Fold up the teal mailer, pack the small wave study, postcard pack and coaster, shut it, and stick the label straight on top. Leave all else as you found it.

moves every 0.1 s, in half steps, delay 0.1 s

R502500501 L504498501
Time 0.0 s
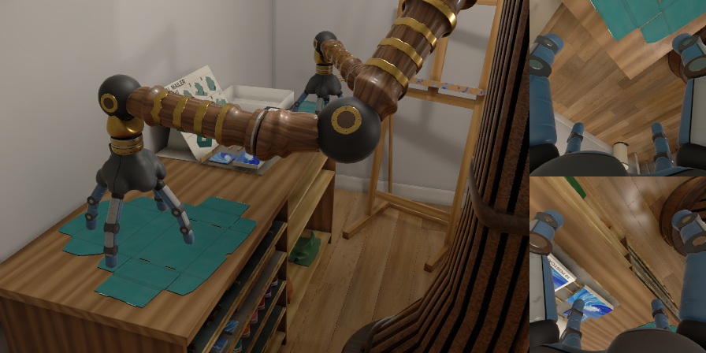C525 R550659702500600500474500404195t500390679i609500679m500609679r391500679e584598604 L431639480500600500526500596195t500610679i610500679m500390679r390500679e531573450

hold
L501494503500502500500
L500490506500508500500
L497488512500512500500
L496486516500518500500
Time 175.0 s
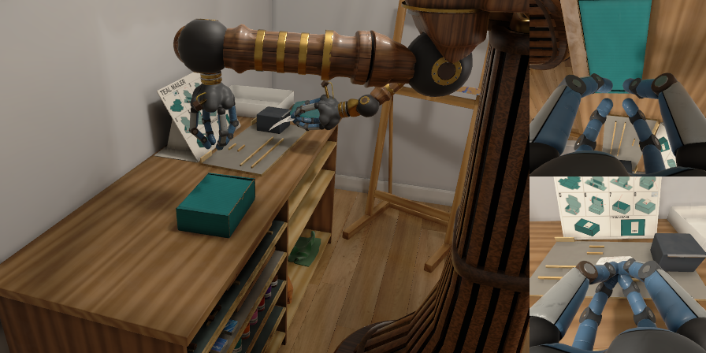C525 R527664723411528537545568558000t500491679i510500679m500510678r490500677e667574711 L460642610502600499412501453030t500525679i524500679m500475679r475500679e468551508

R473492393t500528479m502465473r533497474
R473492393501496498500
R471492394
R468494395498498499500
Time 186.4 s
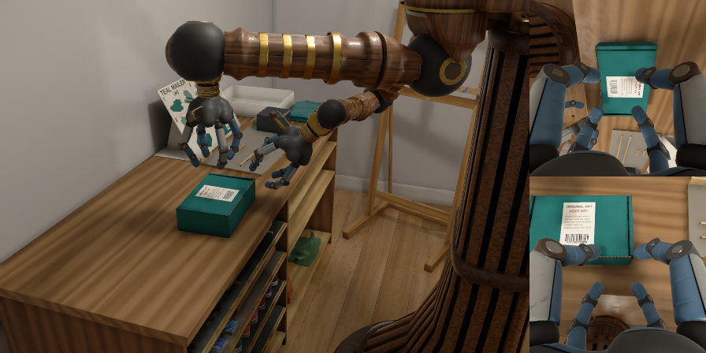C525 R498667616433572520569550553078t500451679i549500679m500549679r451500679e597633688 L460642580502600500412501453079t500550679i549500679m500451679r451500679e469548481

R514446546500500494500e500438549 L495492481
R509468531e498458532
Re496482511
R500498500
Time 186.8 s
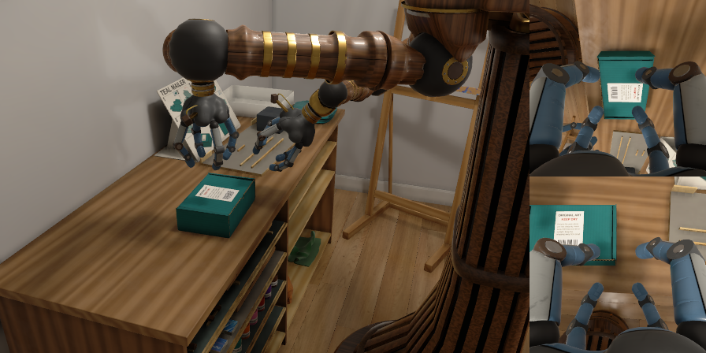C525 R500658624436574519570548553080t500450679i550500679m500550679r450500679e597620699 L458640576502600500412502453079t500550679i549500679m500451679r451500679e470546475

hold
hold
hold
R502500501
hold
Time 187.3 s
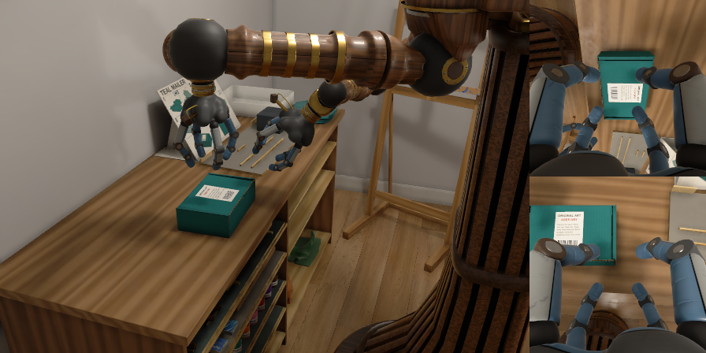C525 R500658623436574520571547553080t500450679i550500679m500550679r450500679e597620699 L458640576502600499412501453079t500550679i549500679m500451679r451500679e470546475

R502500501
hold
hold
hold
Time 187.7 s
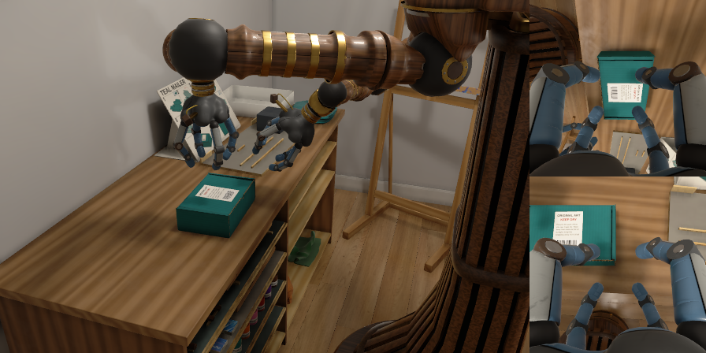C525 R500658624436574520571547553080t500450679i550500679m500550679r450500679e597620699 L458640576502600499412501453079t500550679i549500679m500451679r451500679e470546475

hold
hold
hold
hold
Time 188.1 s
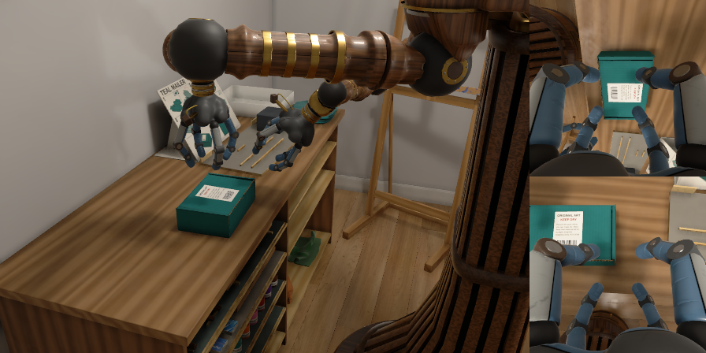C525 R500658624436574520571547553080t500450679i550500679m500550679r450500679e597620699 L458640576502600499412501453079t500550679i549500679m500451679r451500679e470546475

hold
hold
hold
hold
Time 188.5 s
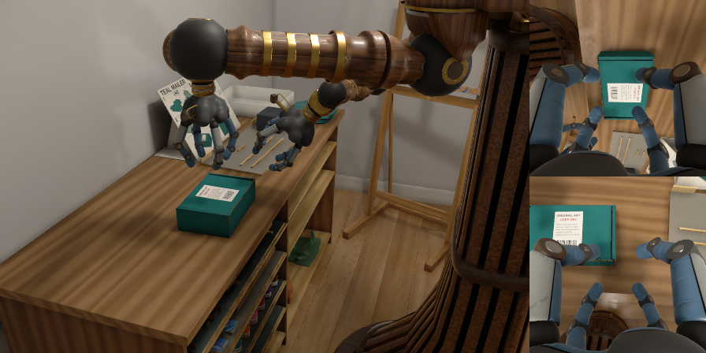C525 R500658624436574520571547553080t500450679i550500679m500550679r450500679e597620699 L458640576502600499412501453079t500550679i549500679m500451679r451500679e470546475

done
